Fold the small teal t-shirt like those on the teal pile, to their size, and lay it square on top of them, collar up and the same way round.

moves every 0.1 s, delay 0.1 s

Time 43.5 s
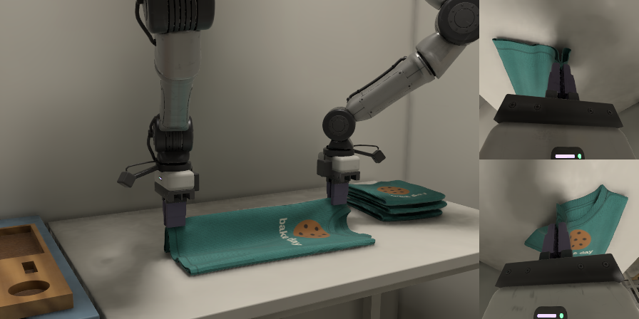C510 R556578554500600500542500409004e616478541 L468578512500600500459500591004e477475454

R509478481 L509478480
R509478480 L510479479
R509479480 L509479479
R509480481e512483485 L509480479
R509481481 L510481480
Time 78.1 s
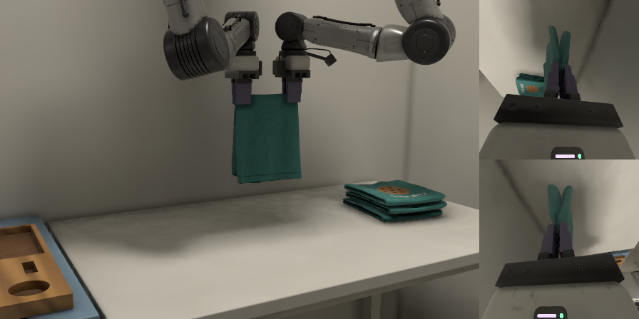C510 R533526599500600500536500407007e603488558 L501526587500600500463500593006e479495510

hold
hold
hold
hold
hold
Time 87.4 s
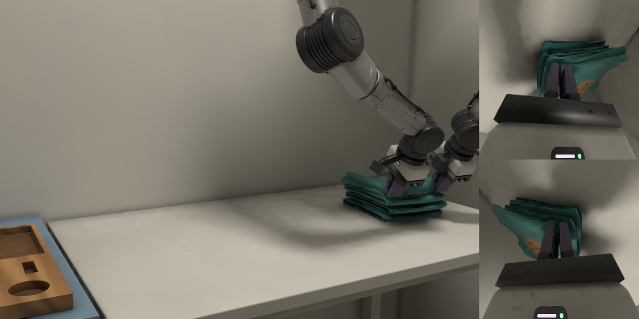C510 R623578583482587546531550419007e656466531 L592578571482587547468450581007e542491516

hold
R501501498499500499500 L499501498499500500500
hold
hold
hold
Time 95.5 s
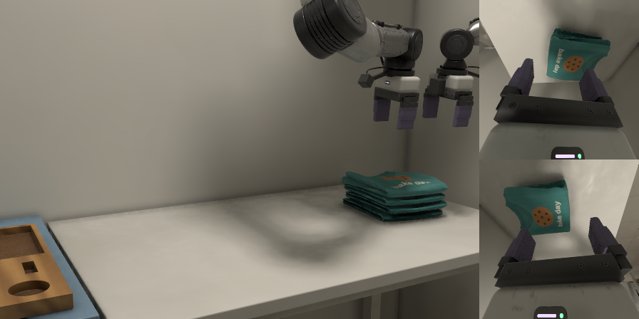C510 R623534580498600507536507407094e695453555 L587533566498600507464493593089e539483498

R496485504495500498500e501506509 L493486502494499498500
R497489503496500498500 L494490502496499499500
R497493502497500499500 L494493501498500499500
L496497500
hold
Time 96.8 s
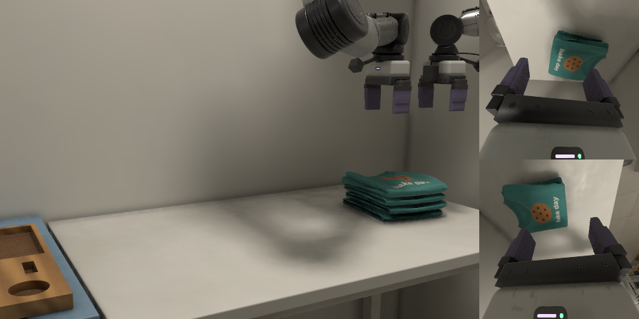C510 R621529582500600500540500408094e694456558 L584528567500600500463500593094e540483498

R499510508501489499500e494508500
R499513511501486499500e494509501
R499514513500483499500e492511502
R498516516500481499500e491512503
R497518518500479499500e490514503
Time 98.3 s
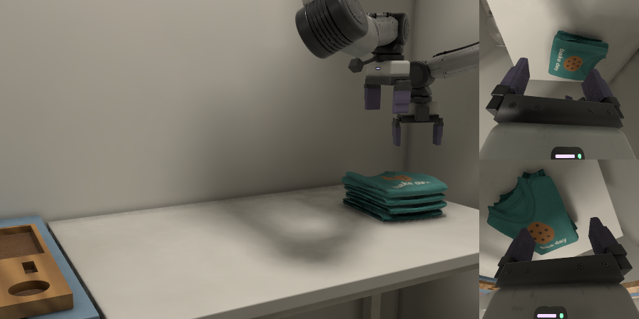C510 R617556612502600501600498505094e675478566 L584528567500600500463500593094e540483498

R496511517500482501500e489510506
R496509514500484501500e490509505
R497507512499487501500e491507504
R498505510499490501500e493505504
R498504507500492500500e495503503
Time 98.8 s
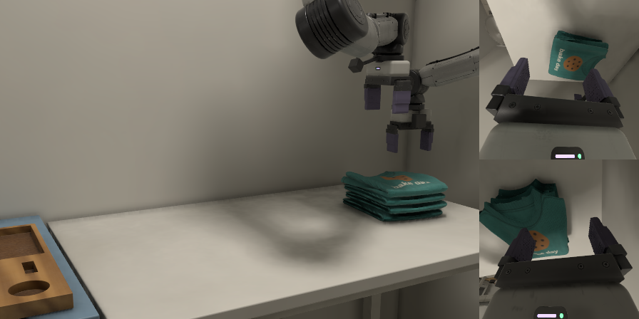C510 R615561620500600500595500532094e670482569 L584528567500600500463500593094e540483498

R498502504500495500500e497502501
R499501502
hold
hold
L497502502499506500500
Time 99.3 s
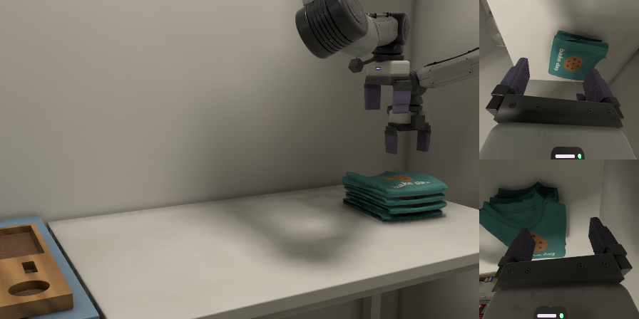C510 R615561621500600500593500536094e669483569 L584528567500600500463500593094e540483498

L494505505499513500500
L493507507500515500500
L494508507500514500500
L494509508500515500500
L493510510500515500500
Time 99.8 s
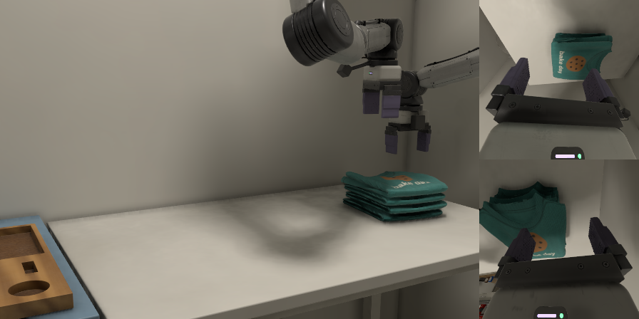C510 R615561621500600500593500536094e669483569 L581532571500600500489500599094e533488504

L493510511500514500500
L494511512500514500500
L494512513500515500500
L494512513500515500500
L495512514500514500500
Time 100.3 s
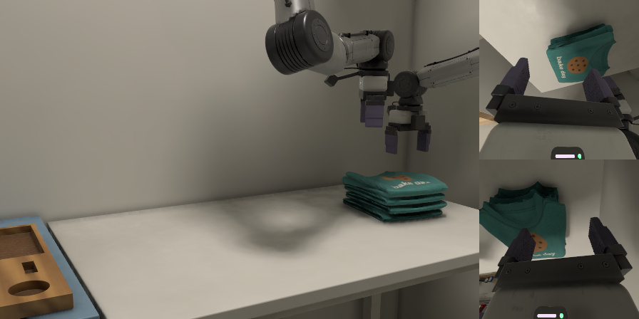C510 R615561621500600500593500536094e669483569 L577538577500600500517500599094e526493514

L496513515500514500500
L496513516500514500500
L496513516500514500500
L497513516500515499500
L498513516500515499500
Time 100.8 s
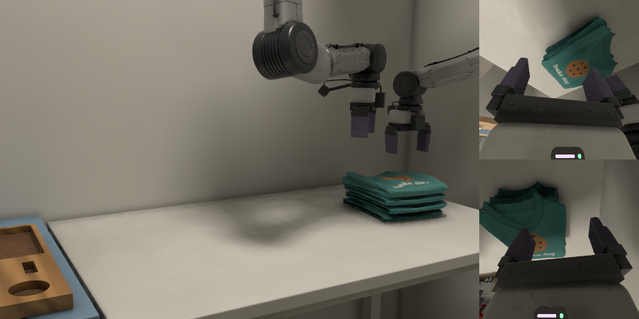C510 R615561621500600500593500536094e669483569 L575546586500600500544500590094e520496525

L498513516500514500500
L498513517500514500500
L499513517500515500500
L500512516500515500500
L501511515500514500500
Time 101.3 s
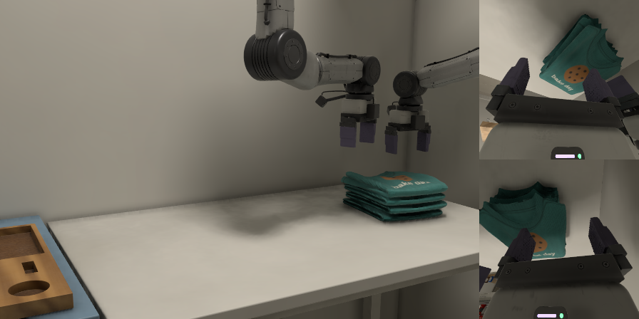C510 R615561621500600500593500536094e669483569 L575553595500600500567501574094e517498538

L501511514500514500500
L502511514500514499500
L502510514500514499500
L503508513500515500500
L503508512500515500500
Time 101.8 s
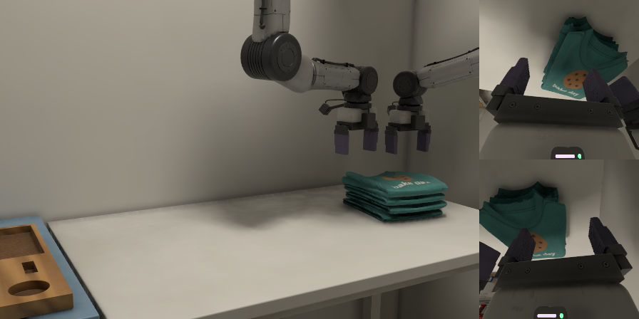C510 R615561621500600500593500536094e669483569 L576559602500600500585500553094e516498549

L503507510500514500500
L503506509500513500500
L502503505500508500500
hold
hold
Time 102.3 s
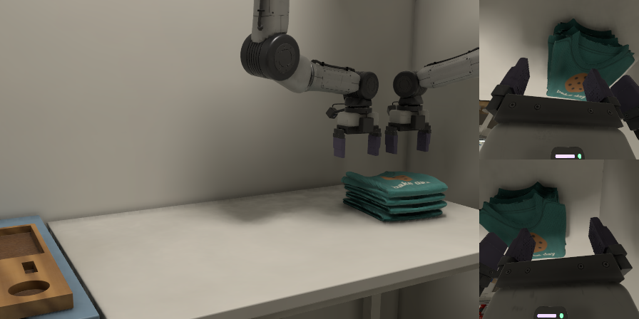C510 R615561621500600500593500536094e669483569 L577561606500600500593501537094e516497555

L500500500
hold
R500501500500500500493 L501501500500500500493
R500504500e503500505 L501503500
R500507500e505500509 L500506500
R500508500e505500509 L500508501
R500510499e503501507 L499509500500500500493
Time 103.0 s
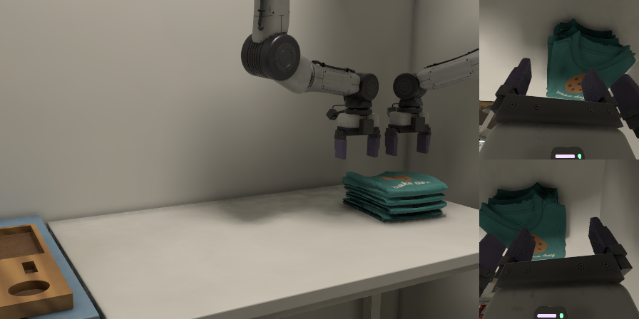C510 R615563621500600500593500536087e670483572 L577563606500600500593501537087e517497556

R500511499500500500493e499502504 L500509500
R500512499e497502502 L499510500500500500493
R500513499500500501493e496502501 L500511501
R500513500 L500512501500500499493
R500512500500500500493 L500511500
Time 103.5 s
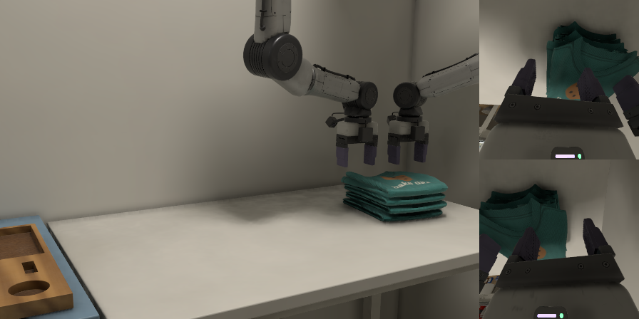C510 R615570620499600500593501536073e669484574 L577569607500600500593500537069e518497557

R500512500 L499510500501500500493
R500512499501500500493 L500510501
R500511499 L500510501500500500493
R500509499500500500493 L500508500
R500508500 L500507500500500500493
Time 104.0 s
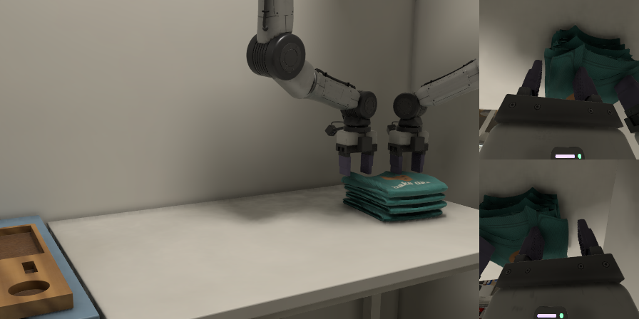C510 R615577620500600501593500536054e667486575 L577575607500600500593500537052e520497558

R500506500500500500493 L500506500
R500504500 L500504501500500500495
R500502500500500500494
hold
R502502501
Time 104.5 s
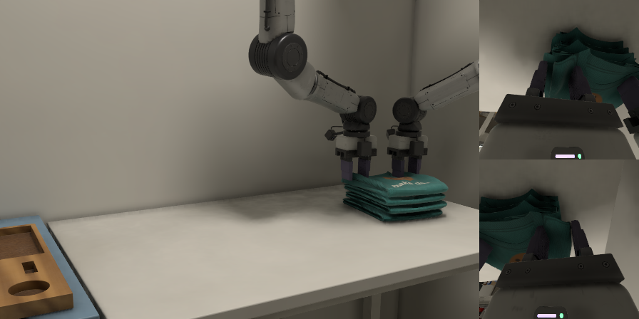C510 R614578620499600500593501536039e666486576 L577577607500600500593500537039e521497558

hold
R502500501500500499497 L500500500500500500497
R502499501500500499496 L500500500500500500508
R502499501 L501500500500500500497
R502499501501500499497
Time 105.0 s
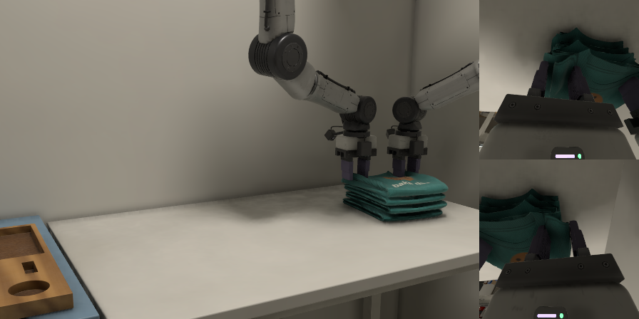C510 R614578620499600500593501536035e666486576 L577577607500600500593500537037e521497558

hold
R500500500500500500497 L500500500500500500508
L500500500500500500497
R500500500500499500497
hold
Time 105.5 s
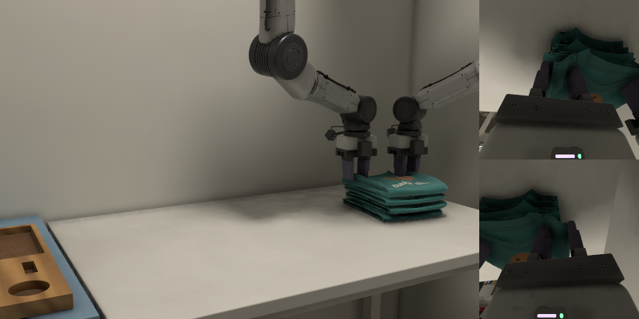C510 R615578620499600500593501537027e666486576 L577577607500600500593500537035e521497558

R501500500500500500497
L500500500500500500497
R500501500500500500497
L500500500500500500497
R500500500501500500497
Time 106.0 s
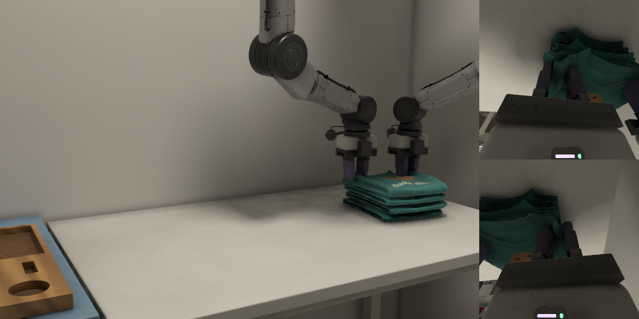C510 R615578620499600500593501537021e666486576 L577577607500600500593500537025e521497558

Re497500496 L500500500500500500497
R501500500500500500497
L500500500500500500497
R501501500500500499497 L500500500
R500501500 L500500500500500500497
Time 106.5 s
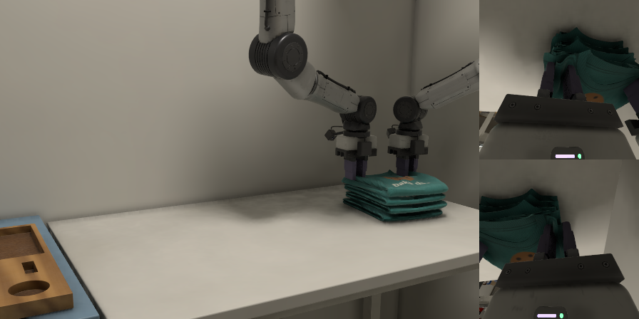C510 R615578620500600500593500537013e666486575 L577577607500600500593500537019e521497558

R499500500500500500497
L500500500500500500497
R501500500500500500497
L500500500500500500497
hold
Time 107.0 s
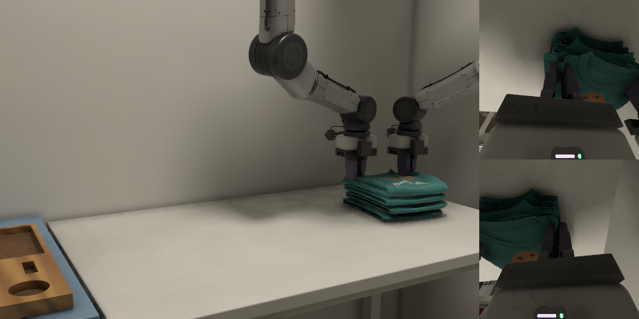C510 R615578620500600500593500537006e666486575 L577577607500600500593500537010e521497558

L500500500500500500497
hold
L500500500500500501497
hold
hold
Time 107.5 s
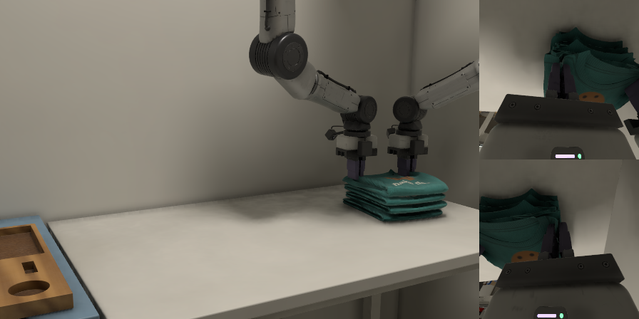C510 R615578620500600500593500537006e666486575 L577577607500600500593500537004e521497558

hold
hold
L499500499500500500508
hold
hold
hold
